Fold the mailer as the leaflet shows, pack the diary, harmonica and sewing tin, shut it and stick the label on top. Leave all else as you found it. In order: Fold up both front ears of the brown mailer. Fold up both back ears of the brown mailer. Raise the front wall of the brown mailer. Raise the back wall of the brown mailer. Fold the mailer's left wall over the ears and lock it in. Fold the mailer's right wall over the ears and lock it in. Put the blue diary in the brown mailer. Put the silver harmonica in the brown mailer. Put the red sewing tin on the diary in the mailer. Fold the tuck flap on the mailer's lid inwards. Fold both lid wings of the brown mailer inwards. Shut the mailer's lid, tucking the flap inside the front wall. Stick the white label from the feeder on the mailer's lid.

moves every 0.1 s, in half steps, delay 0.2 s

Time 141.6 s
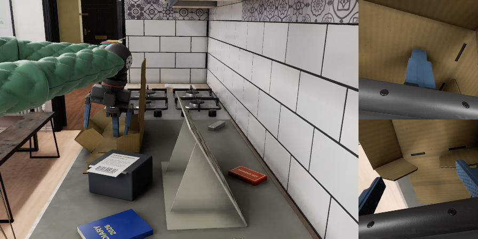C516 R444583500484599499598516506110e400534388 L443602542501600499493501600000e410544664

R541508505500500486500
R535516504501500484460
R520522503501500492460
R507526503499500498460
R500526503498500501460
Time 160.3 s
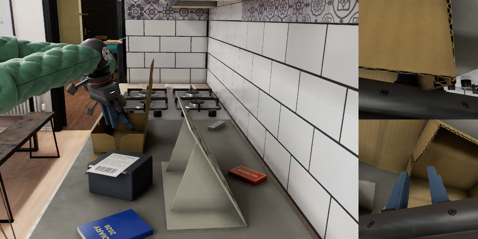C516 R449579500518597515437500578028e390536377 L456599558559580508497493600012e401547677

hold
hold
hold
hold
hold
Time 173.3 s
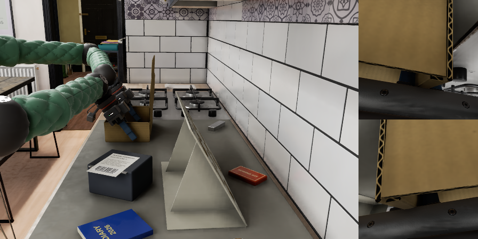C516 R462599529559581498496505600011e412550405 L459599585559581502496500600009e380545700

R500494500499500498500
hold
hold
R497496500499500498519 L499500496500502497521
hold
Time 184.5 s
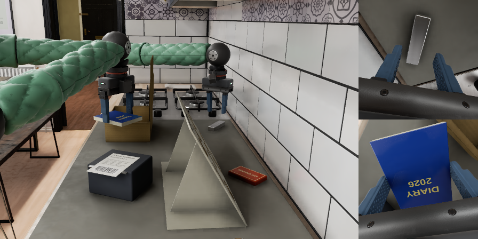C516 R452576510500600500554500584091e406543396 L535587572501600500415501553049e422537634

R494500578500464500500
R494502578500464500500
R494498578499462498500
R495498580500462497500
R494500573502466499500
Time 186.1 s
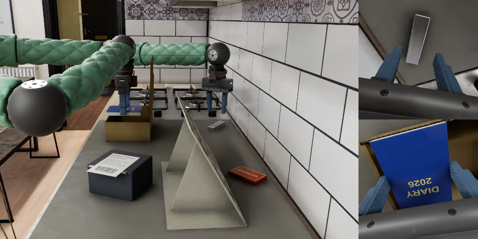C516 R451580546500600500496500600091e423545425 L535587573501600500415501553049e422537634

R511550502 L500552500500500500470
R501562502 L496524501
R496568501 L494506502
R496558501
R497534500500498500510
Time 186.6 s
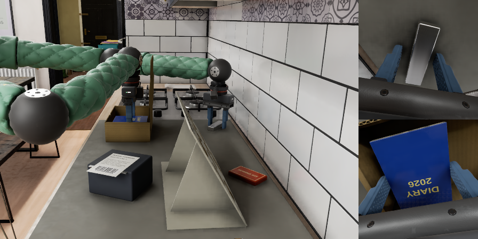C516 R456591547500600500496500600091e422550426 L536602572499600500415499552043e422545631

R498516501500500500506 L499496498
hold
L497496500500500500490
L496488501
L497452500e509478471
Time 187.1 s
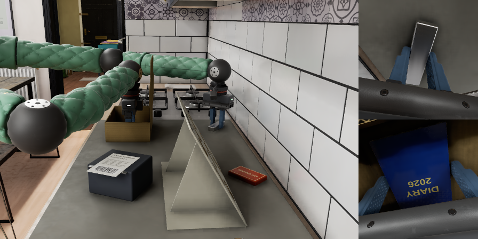C516 R456601547500600500496500600097e421555426 L536602572500600500415500552026e422545631

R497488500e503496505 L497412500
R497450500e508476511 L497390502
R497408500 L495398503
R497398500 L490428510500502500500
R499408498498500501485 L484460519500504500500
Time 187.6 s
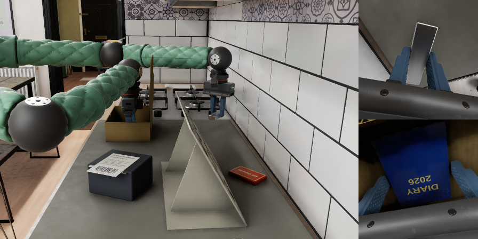C516 R456597547500600500496500600097e422552426 L536588572500600500415500552025e423536632

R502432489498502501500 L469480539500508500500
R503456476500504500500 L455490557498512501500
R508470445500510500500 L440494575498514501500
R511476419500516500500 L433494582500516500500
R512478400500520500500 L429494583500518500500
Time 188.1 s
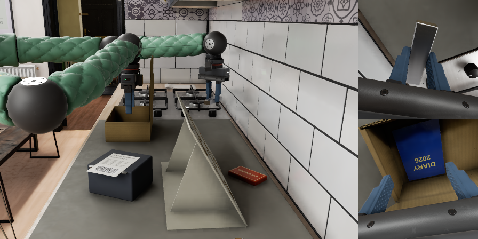C516 R456578544500600500497500600082e422543424 L530578579500600500418500557025e420533643

R515476394500520500500 L429494583498518501500
R516476392500520500500 L432496583500518503500
R517478397500520500500 L433496585501518502500e452498574
R521478402500522500500 L431496586500518500500e449498573
R525478411497520500500 L428494586500518500500e445506571
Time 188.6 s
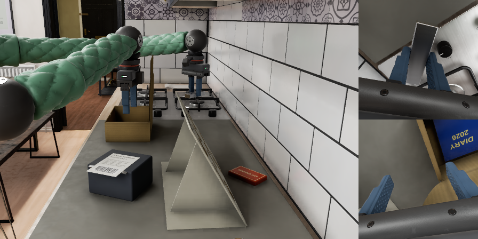C516 R460572519500600500514500599082e412541404 L513577601500600500428500569025e407536670

R531480433497518500500 L424498579500518503500e444510567
R538486460500516500500e498496497 L421498569500518503500e444508560
R550486481500516500500 L415496553500518500500e443508558
R562482497499516498500 L406492538500520500500e441504555
R575494515500516500500 L397500522501518502500e443512551
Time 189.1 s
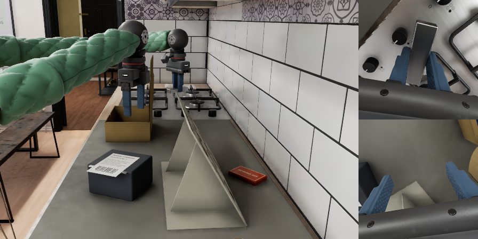C516 R467568499500600500531500595082e404539393 L495577622500600500440500580025e389536692

R593486527500520500500 L397494510498518501500e444506545
R601494528500520500500 L398500499498518501500e449508539
R607488529499520498500 L406494489500518503500
R606500520499522498500 L415496475501516502500
R607498509500522497500 L430492461500516500500
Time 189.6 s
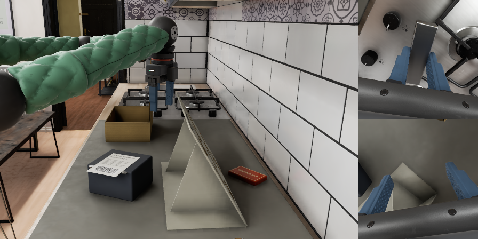C516 R489565502499600500546500589082e412536405 L470576628501600500454501589025e371536708

R609506494500522497500 L444494442500516500500
R609508481500522497500 L455496427500516500500
R601510469500520497500 L466496411501516502500
R595510461499518498500 L474498398500518503500e562504456
R581510452499514498500 L482498392498518501500e567502449
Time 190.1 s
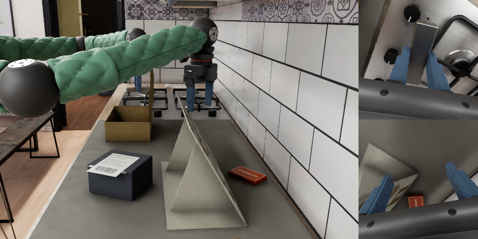C516 R517566503499600500562501578082e422534422 L453576618501600500468500595025e368537710

R569510441500512497500 L488498391499518498500
R552514421500508497500 L494500389500518500500
R539514413500504497500 L502500390500518500500
R531516402 L508500394500518500500e574506428
R523518398499502498500 L507502404500516500500
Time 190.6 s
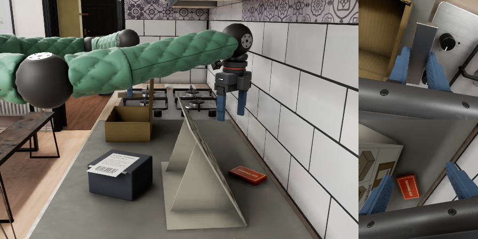C516 R538570489499600500572501570082e426532431 L449577591500600500483500599025e384537698

R517518407 L505508435499510498500
R514522423 L500516466
R507524455 L497510492
R501524484
R498522497
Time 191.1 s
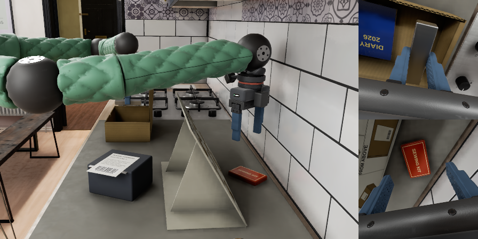C516 R545576465500600500572500569082e423533426 L450579570500600500494500600025e396538684

R497514500
R497506500
hold
hold
hold
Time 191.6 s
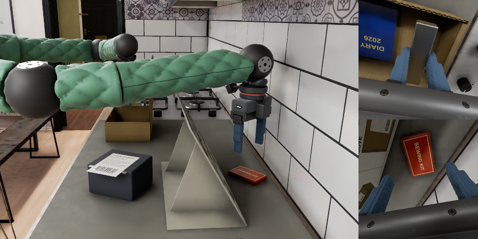C516 R545581462500600500573500569082e423535424 L450580570500600500495500600025e396538684

L498496501500502500500
hold
R495494503
hold
hold
hold
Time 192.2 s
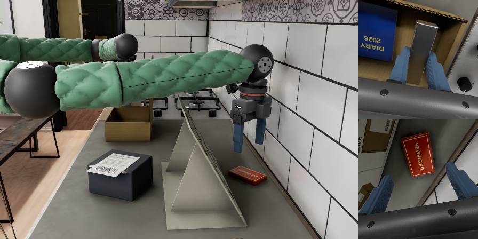C516 R545581463500600500573500569082e423535424 L450580570500600500495500600025e396538684

hold
Re512484531 Le505508494
Re512464531 Le505506494
Re513456532
Re513460535
Re511462536
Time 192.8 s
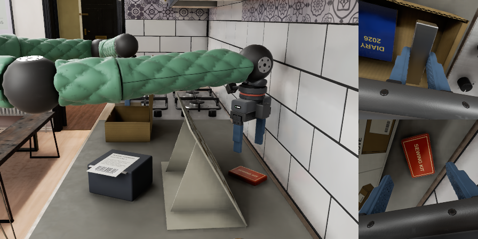C516 R545581463500600500572500569082e423531424 L450580570500600500495500600025e396538684

Re514470540
Re513470542
Re515472546
Re514472547
R496496501e515474548
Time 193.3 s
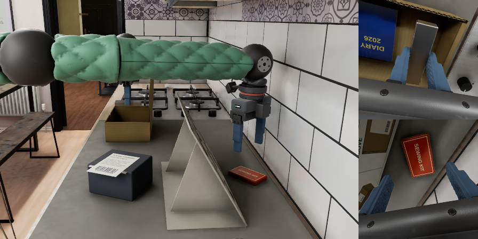C516 R545581463500600500572500569082e422518425 L450580570500600500495500600025e396538684

Re517478552
Re516482553
Re517484554
Re515486556
Re516490557
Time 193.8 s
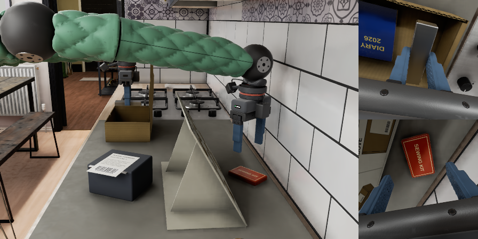C516 R545581463500600500572500569082e422505429 L450580570500600500495500600025e396538684

Re517494559
Re518502556
R497494500
hold
hold
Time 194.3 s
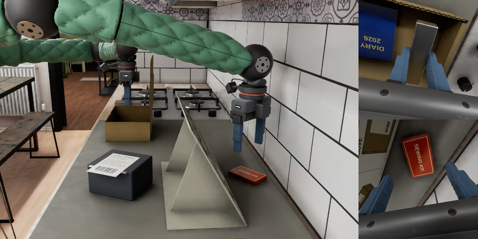C516 R545581463500600500573500569082e422495437 L450580570500600500495500600025e396538684

R498532497e523562515 L514510500
R499564498e526592506 L528524502
R499584496e527610500 L526540501501500502500
R500576497e523602505 L512550499
R496560498e520590508 L502564499
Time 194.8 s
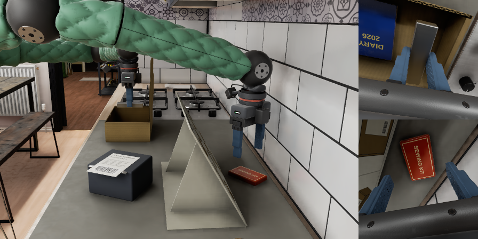C516 R545587463500600500572500569082e423501436 L453582571500600500495500600025e397539683

R494542502500500500470e518576519 L496572501
R494518502e515556524 L495558503
R497502502 L497534502499500498510
R497496500 L498514501499500498506
hold
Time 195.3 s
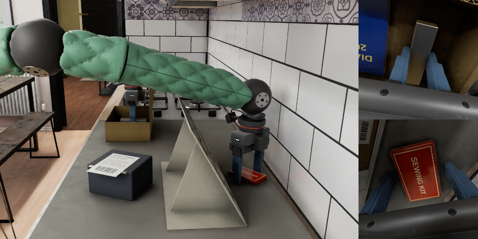C516 R545602462499600500573501569069e424514432 L455599570499600500495500600025e397547683

hold
R497498500500500500496
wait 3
R497490500 L497490500
R498452501 L497454500
R498410501 L498414501
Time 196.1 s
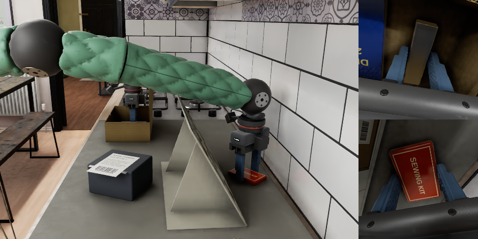C516 R545602462500600500573500569055e424515432 L455601571500600500495500600031e397548683

R496390501 L497394502e513454488
R492400503 L495404503502502499536
R492424513500498500500 L499426513504508495500
R491454526500496500500 L503452525506516488500
R486470552500492500500 L507472537508522484500
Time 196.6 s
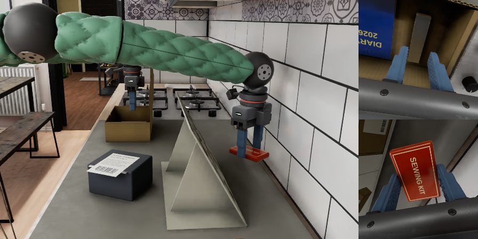C516 R545583463500600500573500569055e422506430 L455582571500600500496500600031e397539683

R480472578500488500500e516496550 L507478544510526480500
R473468593500486500500e515490556 L506478550512528479500
R467466602500484500500 L504476551511528477500
R460470592500484500500 L505478548511528477500
R451474582500484500500 L507478547511530477500
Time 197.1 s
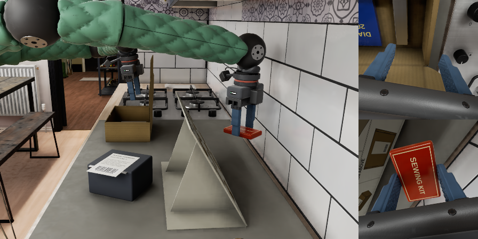C516 R542574478500600500567500575055e422498435 L457574580516599507515491598067e392533689

R439476566500486500500 L508478546511530477500
R426480555501486502500 L507478544511528477500e461494535
R414480542501486502500 L506478543511528477500e460494534
R403484530501484502500e481476474 L506476543512528479500e458496535
R395486518500484500500e476476463 L504476544514528478500
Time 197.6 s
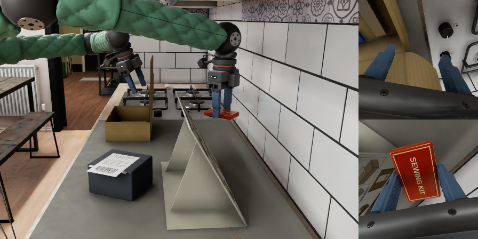C516 R529568499500600500556500583055e419490434 L459569593538592508537477590067e381531700

R392486511501484502500e474480457 L506474543513528476500
R391490499501484502500e472488451 L506476543511530477500
R390494488501484502500e469490446 L509476543511530477500
R393498474501484502500e465492441 L506476543511528477500
R391502468501484502500e464496440 L505476541511528477500
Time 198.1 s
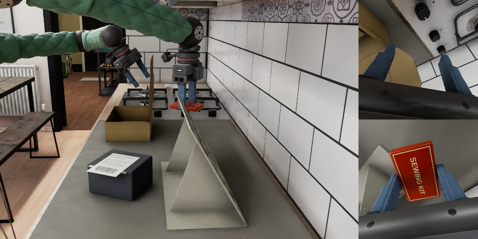C516 R502565505500600500543500590055e410481421 L462563605557582505552459575067e367529711

R391506465501484502500e463502441 L505476541511528477500
R398508467501484502500e467506447 L504476539511528477500
R410508481500486500500 L506476543511530477500
R426506499498488501500 L505476541511530477500
R438510520500488503500 L505478541511528477500
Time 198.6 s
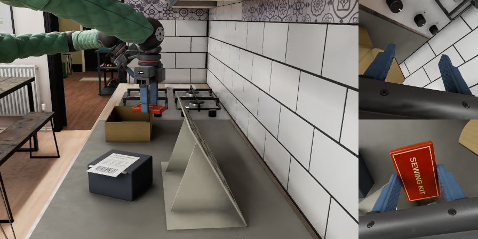C516 R475566498500600500529499596055e397478403 L463558616572569495559441555067e350531721

R445510537501488502500 L505476541511528477500
R451512559500486500500e526496540 L505476541511528477500
R454512580500484500500e537490559 L502474540511530477500
R460512592500484500500e547496572 L501476539511530477500
R468514599500484500500e552500583 L501476536510526480500
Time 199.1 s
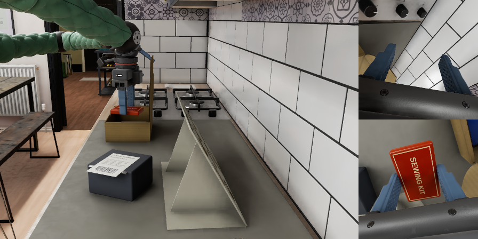C516 R459569506500600500518500598055e396477402 L465552627582554481557425533067e332532728

R476518603500484500500e555506591 L500484520508516487500
R483520603503484500500e555510594 L499490506503506493500
R489520599503486500500e552514593
R492520592502486499500e548516591
R492522565502490499500
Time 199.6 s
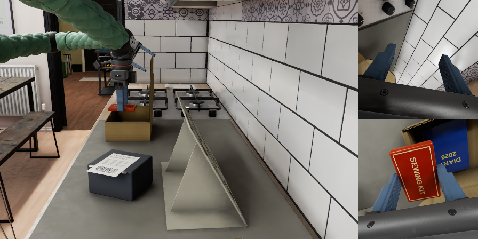C516 R452574533500600500503500600055e407475422 L466549635584544469551416517067e321532731

R494520533502494499500
R496512508
hold
hold
R499498498
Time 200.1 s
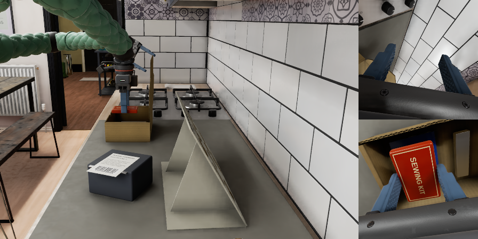C516 R451580548500600500496500600055e414477435 L466549635584544469550416518067e321532731

hold
hold
R499498496
R500498493 L498496494
hold
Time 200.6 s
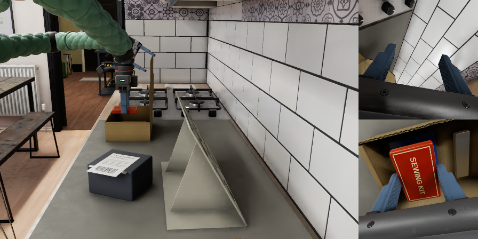C516 R451580548500600500496500600055e414478435 L466549635584544469551416518067e321532731

L499496496
hold
hold
R516508501
R528518502
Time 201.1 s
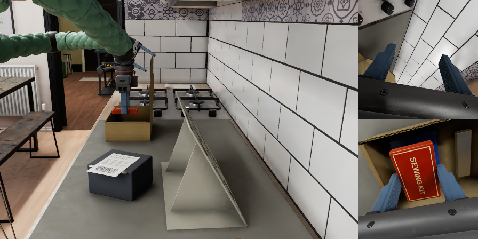C516 R452580547500600500496500600055e414478435 L466549635584544469551416518067e322532731

R524530503
R510540500e519526526
R500552497499500498500
R498558497
R496550498
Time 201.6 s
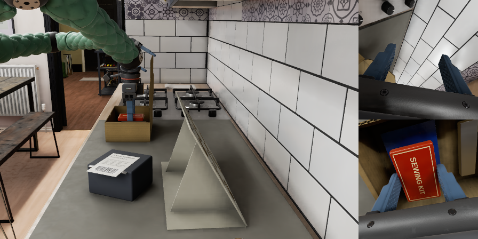C516 R457588548500600500496500600055e417482437 L467549634584544469551416518067e322532731

R499530498500500500510
R499512498500500500506
hold
R496498498
R496490498 L497496492
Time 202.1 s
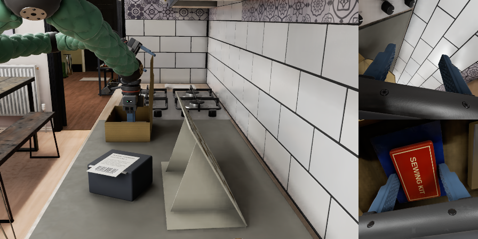C516 R457598548500600499496501600065e420487439 L466549634584544469551416518067e322532731

R498452497e496488501 L496490471
R500412497e485468493 L498484445
R499404496504504499500e482464488 L497480431
R499416491508508497507 L496480426
R503442483514516495500 L496482429
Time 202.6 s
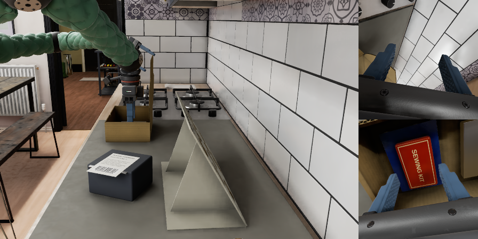C516 R457586548500600500496500600061e418483438 L466547627584544469551416518067e326532730

R506460478520522493500 L497482431
R509472474523528491500 L497482431
R509478474525528490500 L497482431500502500500e561490476
R506480474524528493500e478508449 L496482432
R507478473526530491500 L496480432
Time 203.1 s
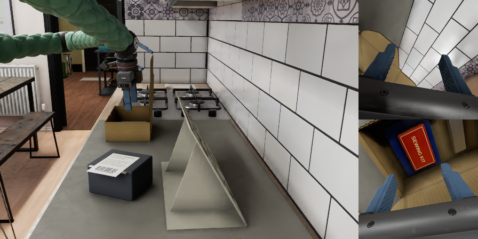C516 R458574543508599514514485598068e410478425 L466543609584544469551416518067e340532725

R507476473525528490500 L497480431
R509478471525528490500 L496482429
R509478471526528491500 L496482429
R509478471526528491500 L497482431
R509478471523528491500e476508460 L497482431
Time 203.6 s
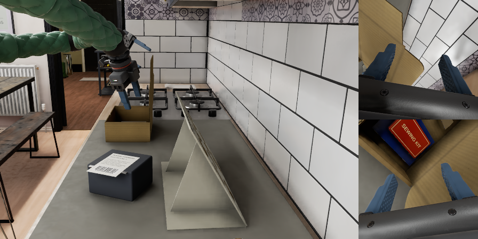C516 R461569536522592532536462585068e402478409 L465539592584544468551416517067e355529718

R509478471525530490500e476506463 L497480431
R509476471525530490500 L497480434
R508478470526528491500 L497482434
R510476469526528491500 L497482438e557486456
R510476469525528490500 L500480446
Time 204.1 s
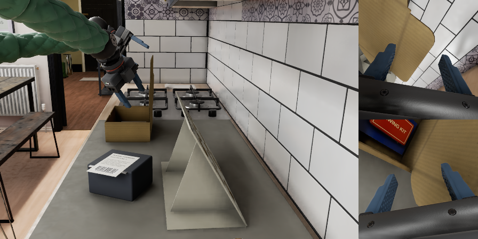C516 R464564529540581543551441563068e393479397 L464535574584544468551416517067e370527709

R508476470523528491500 L504480458
R509478471523530491500 L507482468
R511476470525530490500 L512478479
R511476470525528490500 L517474486
R510476469526528491500 L521470492
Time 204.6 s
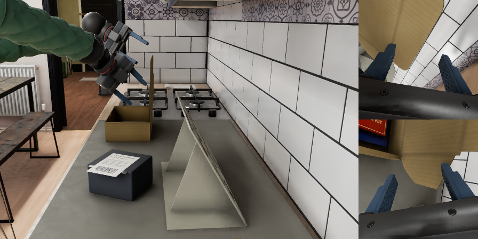C516 R466559521558567547558426534068e386488384 L466531563584544468551416517067e381523699

R511476470526528491500e491550474 L524470495
R515476470525530490500e495550479 L529470496
R520476473523528491500e501546487 L533472498
R532480480519524492500e510538497 L538478502
R543484489515518494500e520524510 L538486505
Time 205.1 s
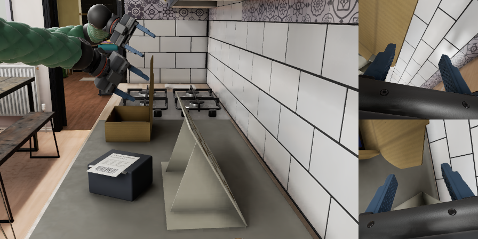C516 R470553512575551543556417501068e381502375 L473524560584544468551416517067e385520695

R556492499509510496500e528516519 L535492504
R560498509503504498500e535506529 L528496505
R550498511e534500530 L520498503
R531498510e525502521 L512498503
R512496503e516502516
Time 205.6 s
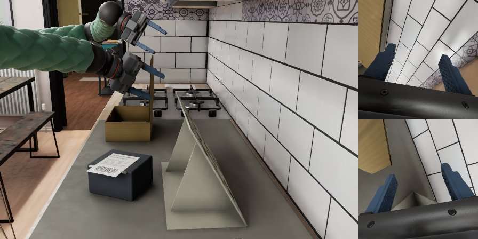C516 R484551511581544539552416487068e384507376 L482522560584544468551416517067e388519693

R501496502
L496496501
hold
hold
hold
